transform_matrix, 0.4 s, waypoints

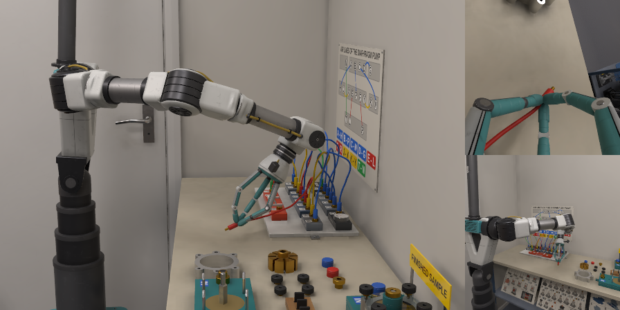R 497 -346 54, -57 -15 -80, -61 73 30, 1, tips 0 -5 199, 6 3 198, -6 6 200. Base. Camera 351 -1933 583, 8 97 -21, 100 -8 0
matrix: -0.543 -0.614 -0.574 0.497 -0.666 0.731 -0.151 -0.346 0.512 0.300 -0.805 0.054; gripper: 0.001; thumb: 0.000 -0.005 0.199; index: 0.006 0.003 0.198; middle: -0.006 0.006 0.200
base: 0.000 0.000 0.000

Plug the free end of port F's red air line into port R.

matrix: -0.715 -0.683 -0.147 0.539 -0.686 0.727 -0.043 -0.288 0.136 0.070 -0.988 0.090; gripper: 0.000; thumb: 0.000 0.002 0.197; index: 0.002 0.001 0.196; middle: 0.004 -0.002 0.196
